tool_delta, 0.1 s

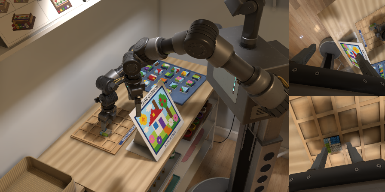R -247 1260 1365, -15 99 9, 49 0 87, 53. L -69 895 1089, 0 100 0, -29 0 96, 110. Base. Camera 1330, -2 61 79, 100 3 0

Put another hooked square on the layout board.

R494546493500498501512 L500501500500500500500 B500500500
